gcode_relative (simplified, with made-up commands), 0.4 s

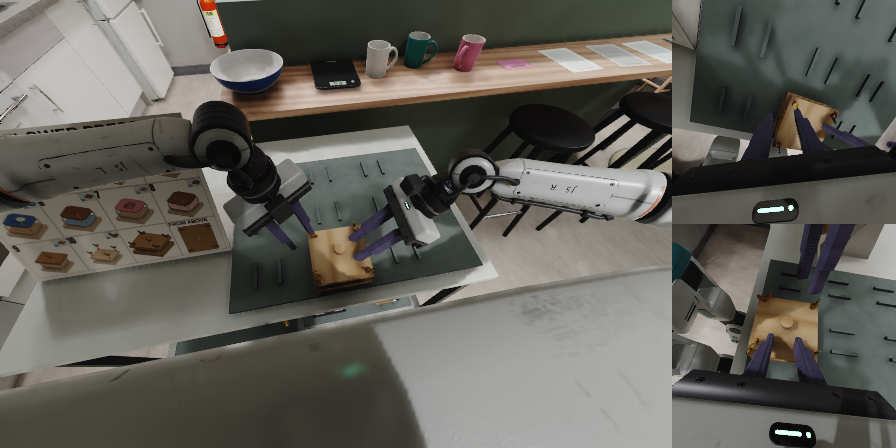R 354 -103 76, -1 65 -76, 100 1 -1, 38. L 386 21 109, 0 -21 -98, 48 -85 19, 38. Base. Head -10 57. Camera 138 -12 528, 53 -10 -84, -18 -98 0

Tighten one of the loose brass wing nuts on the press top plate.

T1 G91 G1 X-0.7 Y-0.1 Z-11.6
T2 G91 G1 X15.6 Y-20.4 Z0.0 A9.0 B1.7 C36.4 S38.3
